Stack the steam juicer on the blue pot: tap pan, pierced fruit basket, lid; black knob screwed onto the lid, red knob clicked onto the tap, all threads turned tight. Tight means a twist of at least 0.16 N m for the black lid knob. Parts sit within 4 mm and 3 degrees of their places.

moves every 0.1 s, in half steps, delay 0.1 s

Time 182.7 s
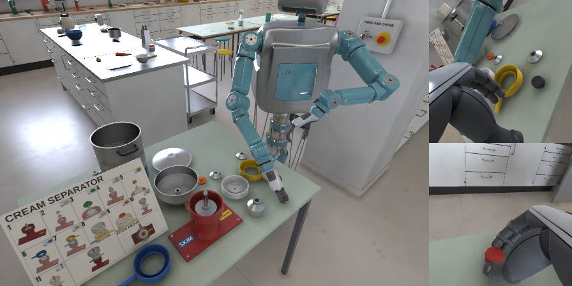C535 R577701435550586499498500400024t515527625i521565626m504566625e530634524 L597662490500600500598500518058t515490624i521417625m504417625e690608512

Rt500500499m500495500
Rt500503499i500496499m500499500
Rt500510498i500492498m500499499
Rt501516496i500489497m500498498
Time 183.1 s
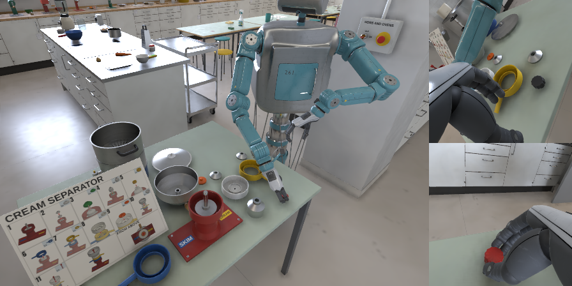C535 R577701436550586499498500400022t515526625i521564626m504563626e530634524 L597662490500600500598500518058t515490624i521417625m504417625e690608512

Rt501517496m500496498
Ri499489497
hold
R500496500m500495498 L498504501
R500476500500498500500t502516495i499488496 L483516505
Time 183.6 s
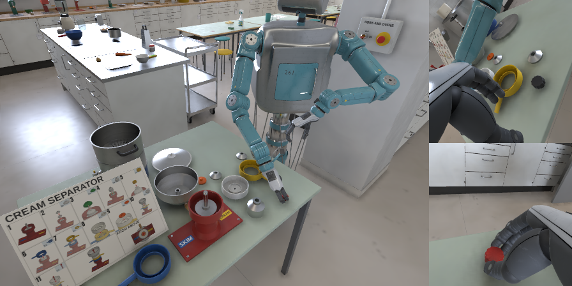C535 R577701436550586499498500400020t515528625i522563626m504564625e530634524 L597662490500600500598500518058t515490624i521417625m504417625e690608512

R500450500500496500500 L466534512
R499424502500492500500t502517495 L447550519
R500406506500488500500 L434562523
R501396510500486500500e449476496 L428568525500500500500
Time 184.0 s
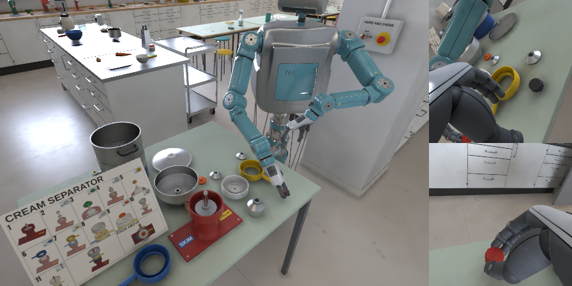C535 R577692436550587500501500400020t515528624i521563626m504564625e525634525 L591668492500600500598500518058t515490624i521417625m504417625e684613512

R502396514500486500500 L428568525
R502398520502484499500 L428568525
R503398524502484499500 L430566526
R501398527500484500500 L441556521
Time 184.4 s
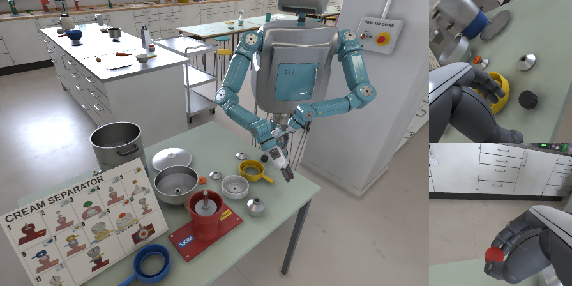C535 R577670439549587505511500401020t515528624i521563626m504564625e515629524 L576683498500600500598500517058t515490624i521417625m504417625e669621515

R502400530500486500500 L457542516
R503402534501486498500 L476524509
R503404539502484499500
R503404541500484500500
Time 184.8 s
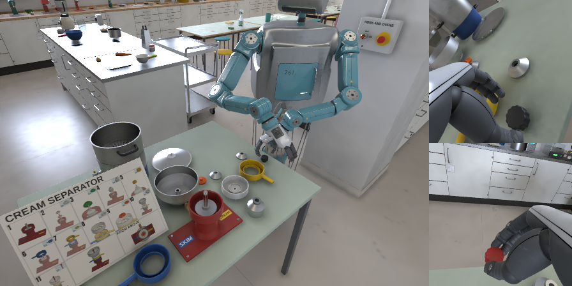C535 R578649446549587510521500402020t515528624i521563626m504564625e508623523 L566692501500600500598500517058t515490624i521417625m504417625e658626519

R504406543500484500500
R504408545502486499500
R503410547502486499500
R503422541502486499500
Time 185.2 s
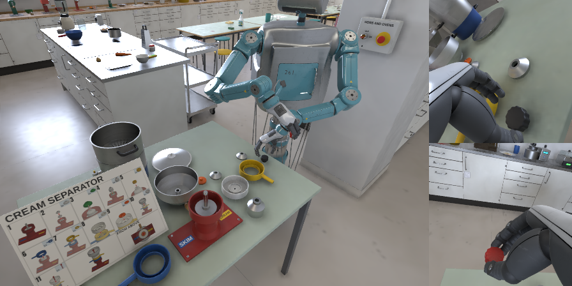C535 R578629455547587515531500405020t515528624i521563626m504564625e504617521 L566692501500600500598500518058t515490624i521417625m504417625e658626519

R503442532502490499500
R501468518500494500500t503517495i499488496
hold
hold
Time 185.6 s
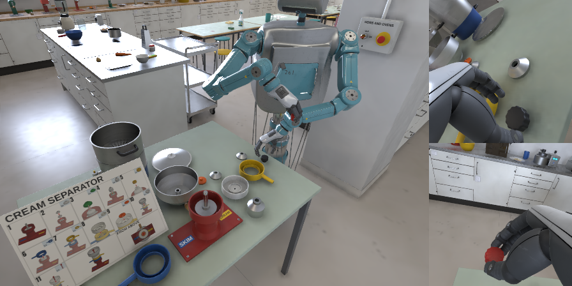C535 R579616462546587519538500408020t515528624i521563626m504564625e502612519 L566692501500600500598500518058t515490624i521417625m504417625e658626519

hold
L500508500t500494500i500505500m500505500
L500518500
L500526500i500505500m500505500
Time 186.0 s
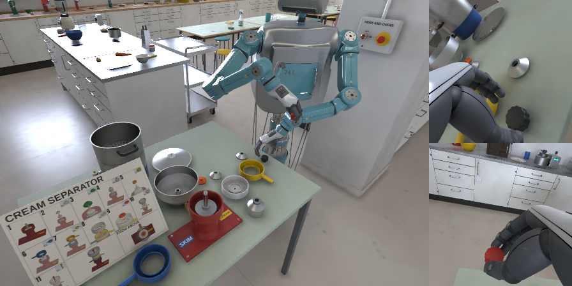C535 R579616462546587519539500408020t515528624i521563626m504563625e502612519 L566693501500600500598500518057t515489624i521418625m504417625e658626519

L500530500t500495500i500505500m500505500
L500528500i500505500m500505500e492516515
L498522501t500496500m500505500e492518517
L500514500t500496500i500504500m500505500
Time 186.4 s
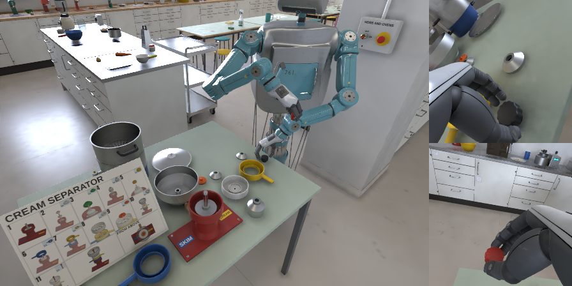C535 R579616462546587519539500408020t515528624i521563626m504563625e502612519 L566698501500600500598500518043t515483624i521425625m504424625e657628521

Lt500496500i500504500m500505500
Lt500496500i500504500m500505500
Lt500496500i500504500m500505500
Lt500499500i500504500m500505500
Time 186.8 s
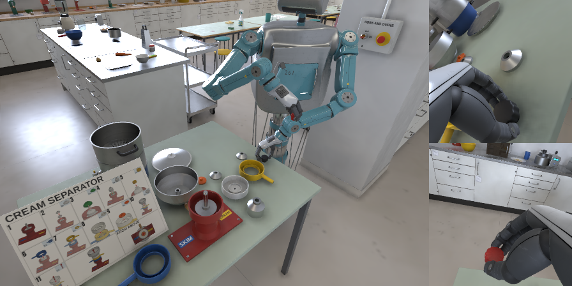C535 R579616462546587519539500408020t515528624i521563626m504563625e502612519 L566700501500600500598500518034t515479624i521429625m504430625e656630523

Lt500496499i500502499m500501499
Lt501484496i500508498m500504498
Lt502473492i500514496m500507497
Lt503472491i500516495m500509497
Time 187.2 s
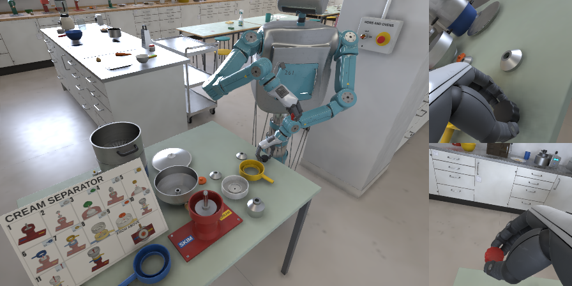C535 R579616462546587519539500408020t515528624i521563626m504563625e502612519 L566700501500600500598500518031t515477624i521431625m504432625e656630523

Lt502473492i499518495m500510497
L500496500
L500484500
L502470499500498500500
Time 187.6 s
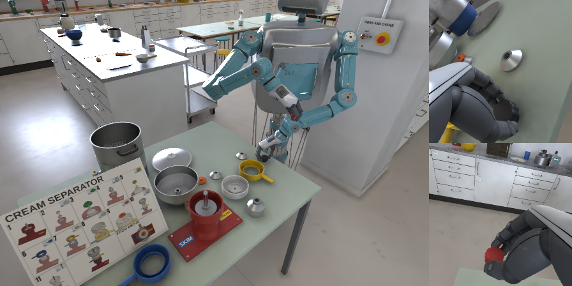C535 R579616462546587519539500408020t515528624i521563626m504563625e502612519 L566700501500600500598500518029t515476624i521431625m503432625e656630522

L518460499500488500500
L539458497500476500500
L563462495500468500500
L577468495500464500500
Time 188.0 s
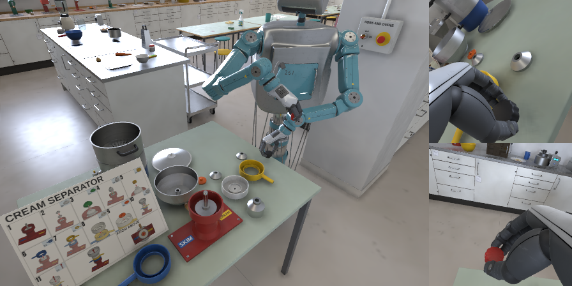C535 R579616462546587519539500408020t515528624i521563626m504563625e502612519 L572691501500600500596500529029t515476624i521431625m503432625e663630522

L588476494500462500500
L588482494500462500500
L590484493500462500500
L590486493502462499500
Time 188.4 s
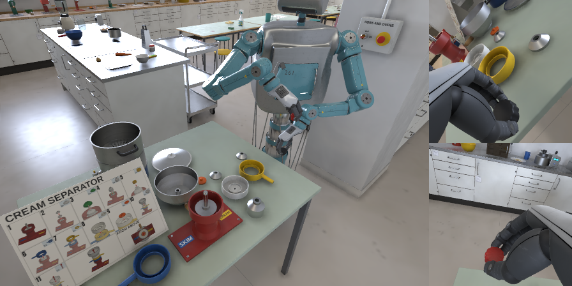C535 R579616462546587519539500408020t515528624i521563626m504563625e502612519 L590686499500600500584501554029t515476624i521431625m503432625e680633528

L590488493502462499500
L590490493499462498500e560496537
L590490493499462498500e558492537
L590492493500462500500e555492539
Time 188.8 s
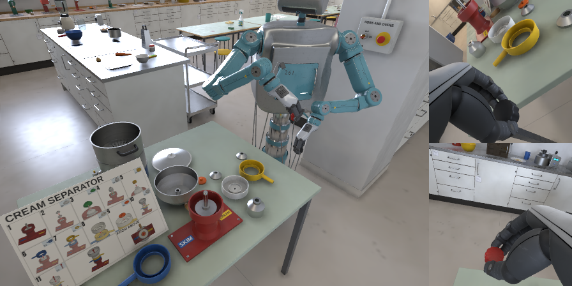C535 R579616462546587519539500408020t515528624i521563626m504563625e502612519 L609684497500600500566500575029t515476624i521431625m503432625e694633536

R500500500 L590492493500462500500e553490539
L590492493499462498500
L590492493499462498500
L590494493500462500500
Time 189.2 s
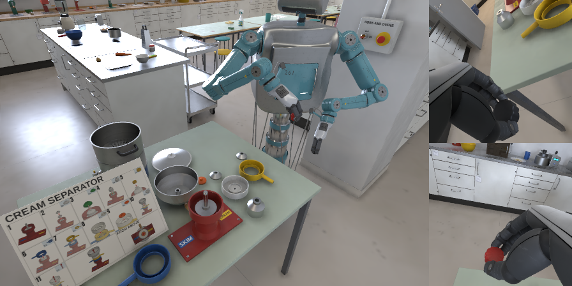C535 R579616462546587519539500408020t515528624i521563626m504563625e502612519 L628682496500600500543500591029t515476624i521431625m503432625e706631544

L590494493500462500500
L590494493500462500500
L590494493502462499500e539472526
L590496493502462499500e536470525
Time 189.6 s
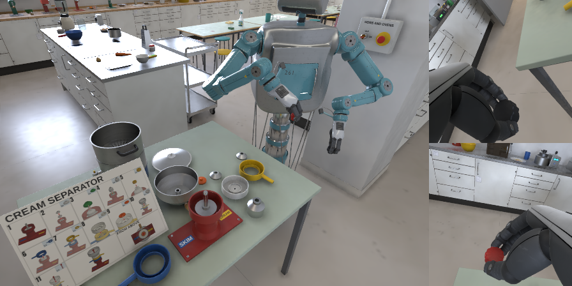C535 R579616462546587519539500408020t515528624i521563626m504563625e502612519 L647680494499600500516500599029t515476624i521431625m503432625e715627552

L590496493499460498500e532472526
L591496493499460498500
L591494493499462498500
L590496493500462500500
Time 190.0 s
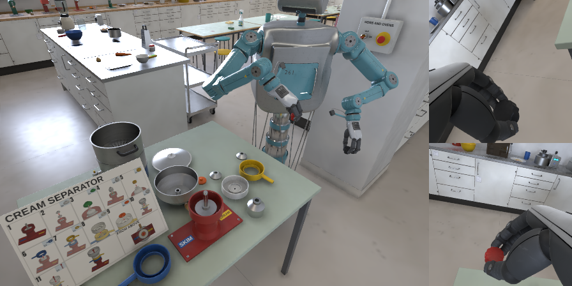C535 R579616462546587519539500408020t515528624i521563626m504563625e502612519 L669679492500600500484500599029t515476624i521431625m503432625e724619559

L590496493500462500500
L590496493500462500500
L581496494499466498500
L567498495499472498500
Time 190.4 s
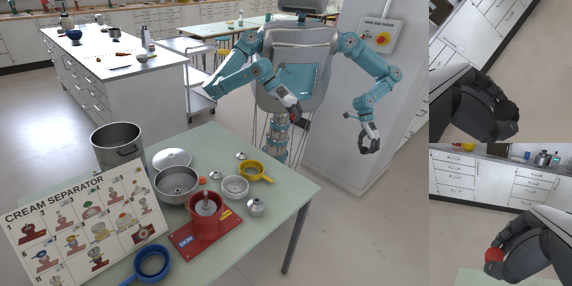C535 R579616462546587519539500408020t515528624i521563626m504563625e502612519 L685678490499600500461500592029t515476624i521431625m503432625e728615562

L539498497500484500500
hold
hold
hold
hold
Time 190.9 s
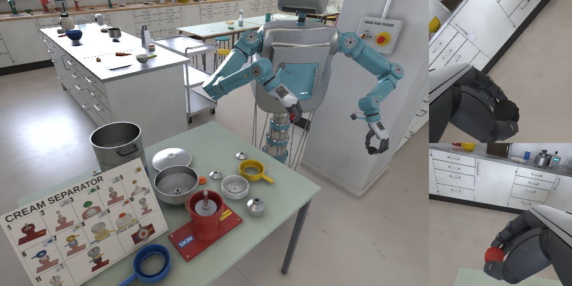C535 R579616462546587519539500408020t515528624i521563626m504563625e502612519 L692678490500600500452500587029t515476624i521431625m503432625e730612564

B499500500
B495498500
B488495501
B479492502
Rt504517496i499487496 B470489503
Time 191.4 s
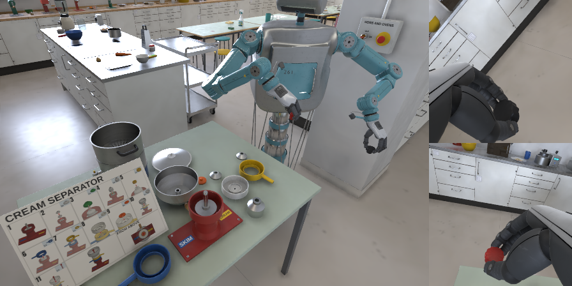C535 R578616465546587519539500408020t515528624i521563626m504563625e501612521 L691678493500600500452500587029t515476624i521431625m503432625e728612566

B463486503
B456484503
B450482504
B444480505
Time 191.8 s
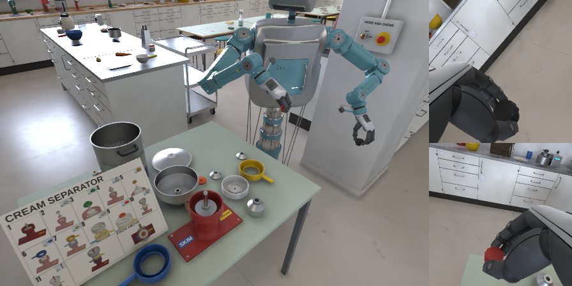C535 R572616482546587520540500408020t517528625i521563626m504563625e495612535 L684678511500600500451500587029t515476624i521431625m503432625e722612582

B440478505
Rt501517495m500496499 B438477505
B437476505
B436476506
